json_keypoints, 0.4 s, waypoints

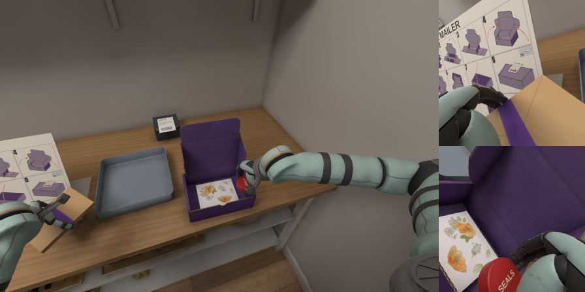R 428 -223 965, 0 0 -100, 99 17 0, 46, tips 13 10 105, 18 69 105, 4 68 105. L 474 325 961, 24 -16 -96, -70 -72 -5, 81, tips 13 23 96, 18 -98 99, 4 -98 101. Base. Head -17 40. Camera 96 -25 1471, 70 -23 -68, -29 -96 1
{"right": {"points": [428.3, -223.0, 1085.1, 395.3, -228.3, 965.2, 460.2, -217.3, 965.0], "thumb": [13.3, 9.9, 104.8], "index": [17.9, 68.6, 105.3], "middle": [3.8, 68.0, 105.5]}, "left": {"points": [444.9, 344.2, 1075.9, 438.7, 288.8, 958.3, 508.7, 360.9, 963.7], "thumb": [13.5, 22.5, 95.9], "index": [18.1, -97.6, 98.9], "middle": [3.5, -97.9, 100.8]}, "base": [0.0, 0.0, 0.000], "head": [-0.300, 0.701]}

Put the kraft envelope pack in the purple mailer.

{"right": {"points": [428.2, -222.7, 1086.0, 402.8, -226.7, 966.1, 453.2, -218.2, 966.0], "thumb": [13.3, 31.9, 100.8], "index": [17.2, 54.7, 103.3], "middle": [4.4, 60.7, 104.1]}, "left": {"points": [444.4, 343.4, 1076.3, 438.2, 287.9, 958.8, 508.2, 360.0, 964.2], "thumb": [11.6, 19.4, 97.0], "index": [17.5, -80.7, 103.9], "middle": [3.3, -86.1, 102.8]}, "head": [-0.298, 0.701]}
